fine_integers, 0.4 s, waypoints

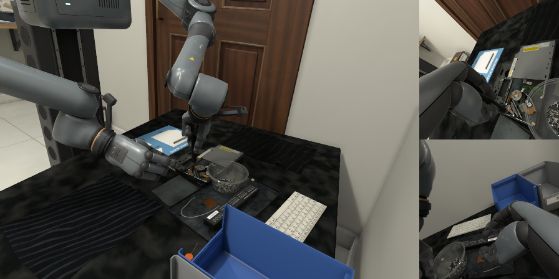R 518 -95 642, 30 81 -49, 94 -35 0, 8, tips 17 29 123, 25 64 125, 6 44 75, -13 40 67. L 487 48 620, -8 -2 -100, 78 -62 -5, 7, tips 16 -34 123, 24 -57 124, 6 -59 124, -14 -43 56. Base. Camera 883 -468 960, -50 74 -44, 81 59 7
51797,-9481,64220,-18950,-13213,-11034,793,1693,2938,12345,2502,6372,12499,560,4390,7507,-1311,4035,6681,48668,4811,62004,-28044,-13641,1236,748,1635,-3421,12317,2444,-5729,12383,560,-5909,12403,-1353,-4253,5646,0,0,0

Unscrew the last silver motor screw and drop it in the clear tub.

51792,-9480,64228,-18951,-13216,-11035,783,1640,2928,12355,2474,6323,12484,560,4391,7518,-1319,4039,6633,48801,4709,61901,-28042,-13647,1238,0,2179,-6923,10612,2348,-3881,11550,560,-3902,11216,-1340,-4239,5664,1,23,-2
